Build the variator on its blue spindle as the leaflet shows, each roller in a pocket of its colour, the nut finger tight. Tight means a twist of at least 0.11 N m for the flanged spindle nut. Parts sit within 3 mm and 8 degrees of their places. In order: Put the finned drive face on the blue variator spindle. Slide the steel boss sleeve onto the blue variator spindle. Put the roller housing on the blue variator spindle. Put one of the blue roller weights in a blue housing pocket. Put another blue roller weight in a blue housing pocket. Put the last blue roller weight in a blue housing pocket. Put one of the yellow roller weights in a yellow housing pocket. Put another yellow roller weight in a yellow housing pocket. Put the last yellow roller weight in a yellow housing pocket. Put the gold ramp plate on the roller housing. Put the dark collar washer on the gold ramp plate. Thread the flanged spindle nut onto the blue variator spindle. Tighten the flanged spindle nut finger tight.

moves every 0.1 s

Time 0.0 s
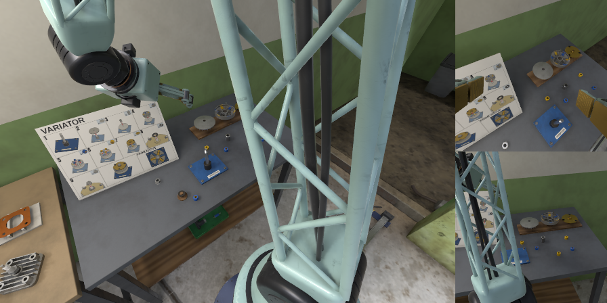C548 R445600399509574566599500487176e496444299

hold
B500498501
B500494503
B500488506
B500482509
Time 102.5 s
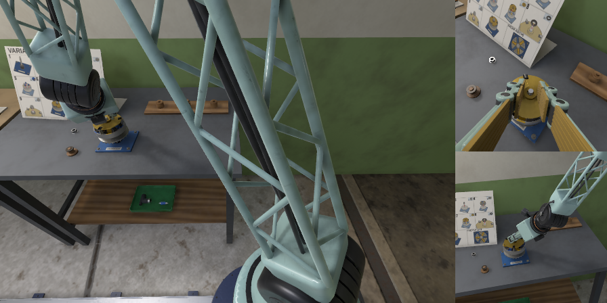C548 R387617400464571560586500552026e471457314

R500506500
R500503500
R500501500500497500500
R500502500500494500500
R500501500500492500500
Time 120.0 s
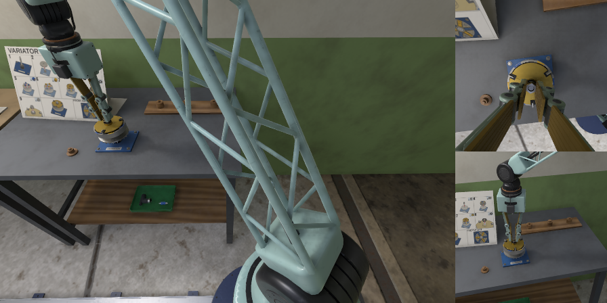C548 R386615401500600500595500468018e462469335

R500501500500540500500
R500501500500541500500
R500501500500541500500
R500501500500540500500
R500501500500540500500
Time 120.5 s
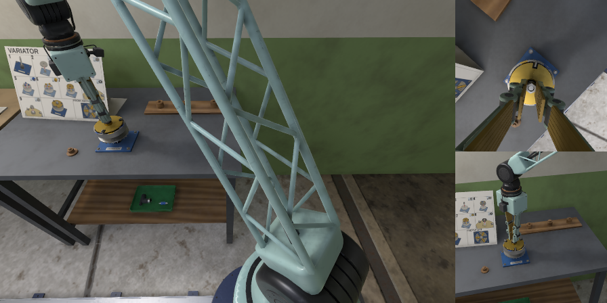C548 R386615401500600500547500412018e462469335

R500501500500541500500
R500501500500541500500
R500501500500540501500
R500501500500541500500
R500501500500541500500
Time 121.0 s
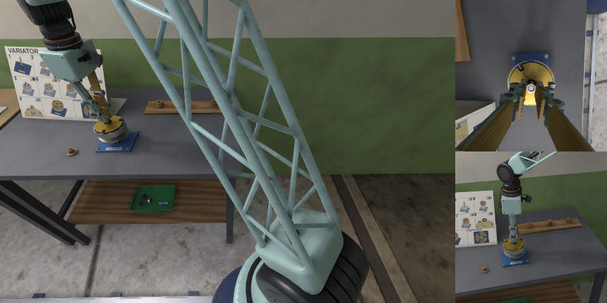C548 R386615401500600500474500403018e462469335

R500501500500540500500
R500501500500540500500
R500501500500541500500
R500501500500541500500
R500501500500540500500
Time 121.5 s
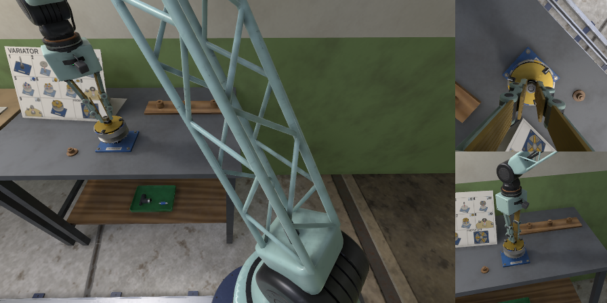C548 R386615401500600500415500447018e462469335

R500501500500540500500
R500501500500541500500
R500501500500541500500
R500501500500541500500
R500501500500540500500
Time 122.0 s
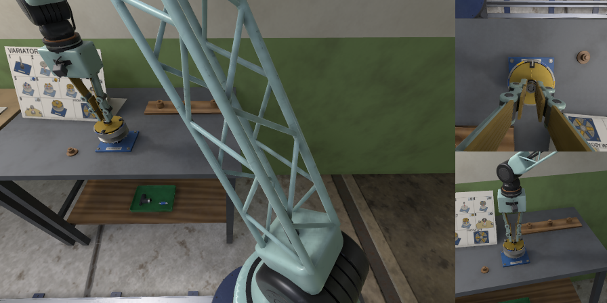C548 R386615401500600500402500519018e462469335

R500501500500541500500
R500501500500540500500
R500501500500540500500
R500501500500541500500
R500501500500541500500
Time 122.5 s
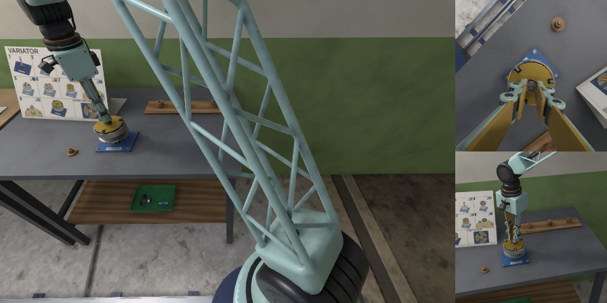C548 R386615401500600500441500581018e462469335

R500501500500540500500
R500501500501540500500
R500501500500541500500
R500501500500541500500
R500501500500541500500
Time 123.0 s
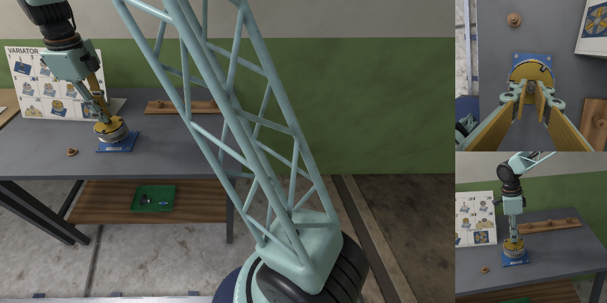C548 R386615401500600500512500599018e462469335

R500501500500540500500
R500501500500530500500
R500501500500514500500
hold
R500501500500500500500
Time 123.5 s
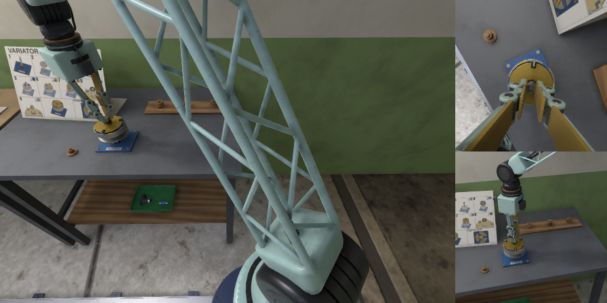C548 R386615401500600500552500585018e462469335

hold
R500501500500500500510
R500501500500500500508
hold
R500500500500499500500
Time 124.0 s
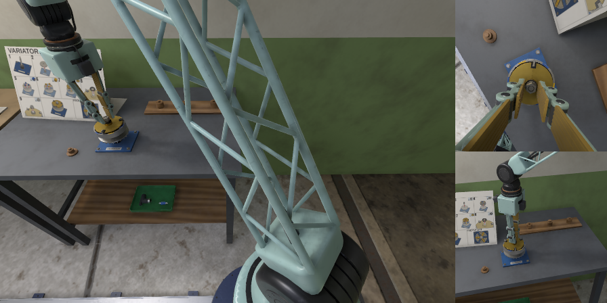C548 R386615401500600500552500585027e462469335

hold
R500499500500489500500
R500500500500473500500
R500500500500462500500
R500500500500459500500
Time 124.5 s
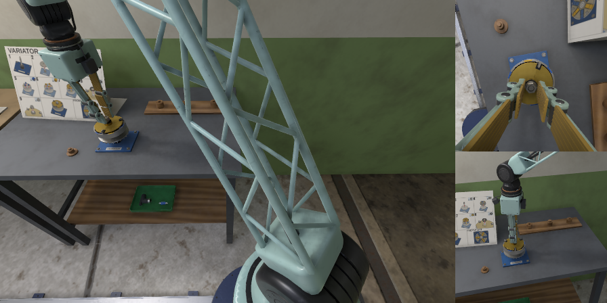C548 R386615401500600500522500598026e462469335

R500500500500459500500
R500500500500459500500
R500500500500459500500
R500500500500459500500
R500500500500459500500
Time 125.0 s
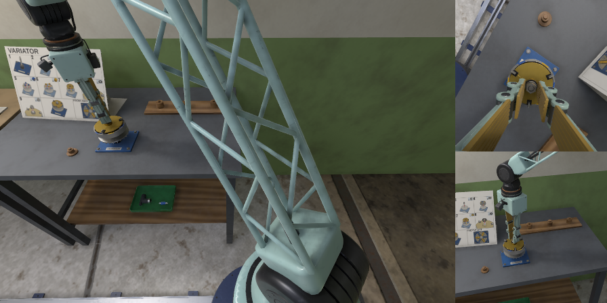C548 R386615401500600500448500586026e462469335

R500500500500459500500
R500500500500459500500
R500500500500459500500
R500500500500459500500
R500500500500459500500
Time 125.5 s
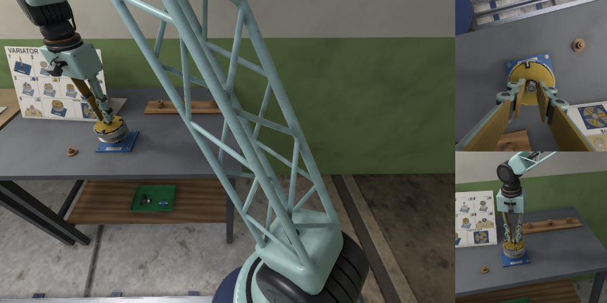C548 R386615401500600500404500527026e462469335

R500500500500459500500
R500500500500459500500
R500500500500459500500
R500500500500459500500
R500500500500459500500
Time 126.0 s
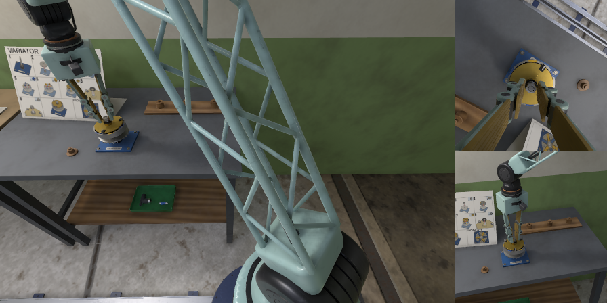C548 R386615401500600500412500453026e462469335

R500500500500459500500
R500500500500459500500
R500500500500459500500
R500500500500459500500
R500501500500459500500
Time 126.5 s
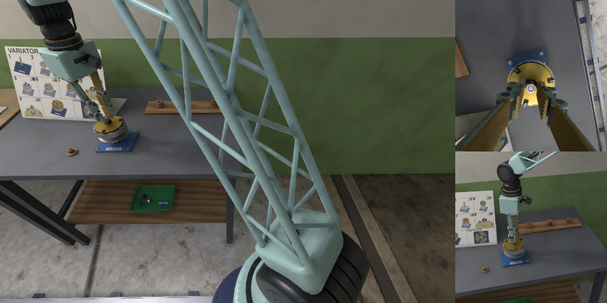C548 R386615401500600500468500405026e462469335

R500501500500459500500
R500500500500459500500
R500499500501458500500
R500500500501458500500
R500500500500459500500
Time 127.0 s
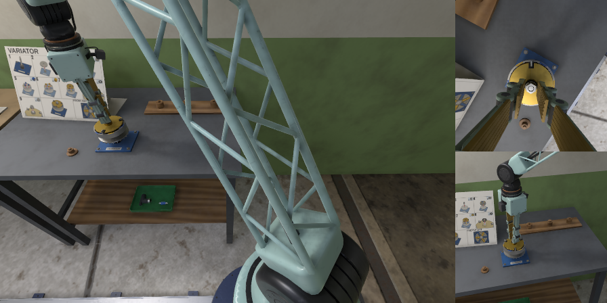C548 R386615401500600500543500410026e462469335

R499500500500460500500
R500500500500460500500
R500500500500459500500
R500500501500459500500
R500500500500459500500
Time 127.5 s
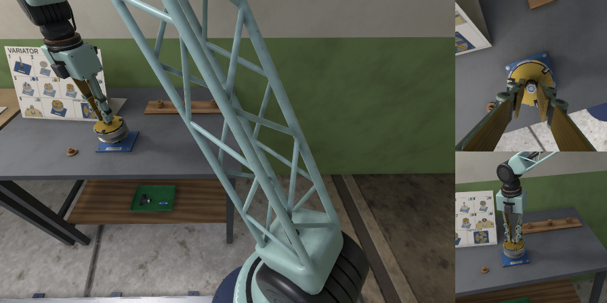C548 R386615401500600500593500463026e462469335

R500500500500463500500
R500500500500477500500
hold
hold
R500500500500501500474
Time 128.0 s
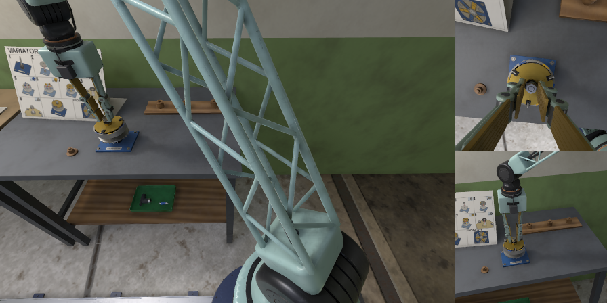C548 R386615401500600500600500498026e462469335

hold
hold
hold
hold
hold
hold
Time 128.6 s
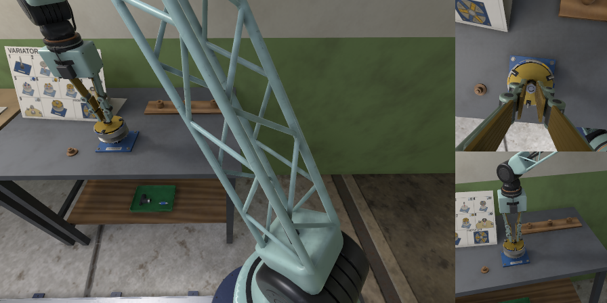C548 R386615401500600500600500498018e462469335

hold
hold
R500500500500510500500
R500500500500527500500
R500500500500538500500
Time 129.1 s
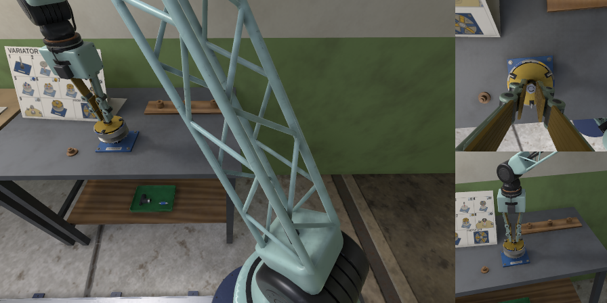C548 R386615401500600500596500472018e462469335

R500500500500541500500
R500500500500540500500
R500500500500541500500
R499500500500541500500
R499500500500541500500
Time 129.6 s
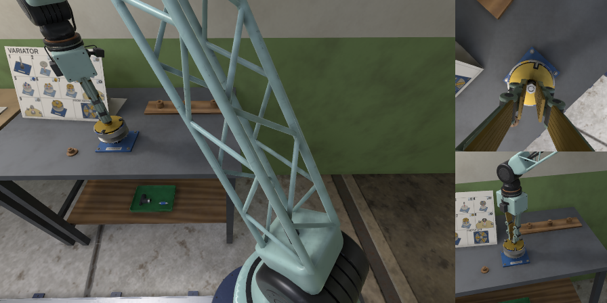C548 R386615401500600500551500414018e462469335

R499500500500541500500
R500500500500541500500
R500500500500541500500
R499500500500541500500
R499500500500541500500
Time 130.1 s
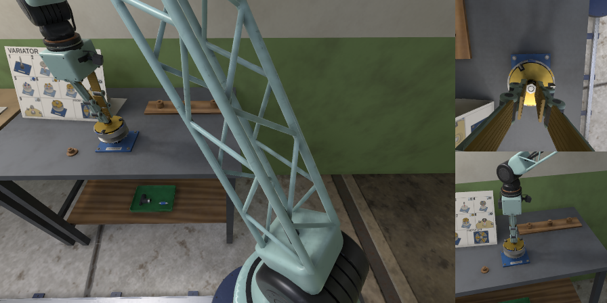C548 R386615401500600500478500402018e462469335

R499500500500541500500
R500500500500541500500
R500500500500541500500
R500500500500541500500
R499500500500541500500
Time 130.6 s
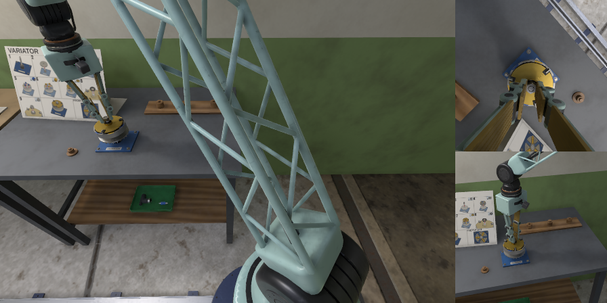C548 R386615401500600500417500444018e462469335

R499500500500541500500
R500500500500541500500
R500500500500541500500
R500500500500541500500
R500500500500541500500
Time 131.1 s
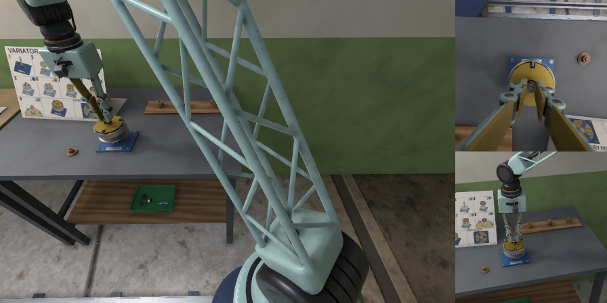C548 R386615401500600500401500517018e462469335

R500500500500541500500
R500500500500541500500
R500500500500541500500
R500500500500541500500
R500500500500541500500
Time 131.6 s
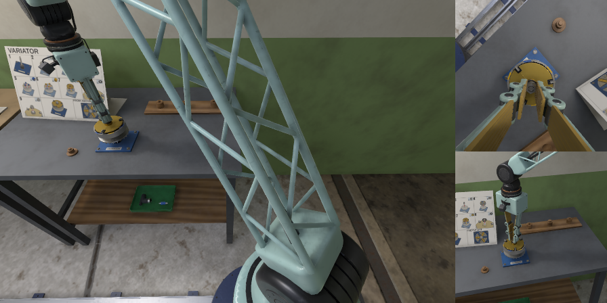C548 R386616401500600500440500580018e462469335

R500500500500541500500
R500500500500541500500
R500500500500541500500
R500500500500541500500
R500500500500541500500
